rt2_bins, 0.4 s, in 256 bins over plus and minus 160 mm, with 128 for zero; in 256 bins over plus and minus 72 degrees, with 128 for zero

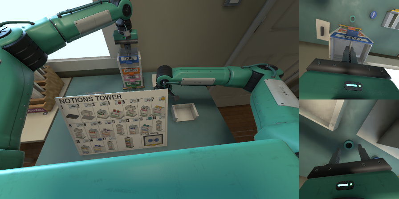R 487 -112 46, 1 0 -100, -63 77 0, 56. L 696 47 233, -1 0 -100, 0 100 0, 2. Base. Head -6 54. Camera 129 -8 586, 58 -6 -81, -11 -99 0

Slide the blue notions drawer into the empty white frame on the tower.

0 128 128 113 128 128 128 126 130 129 111 128 128 128 255 128 128 128 128 128
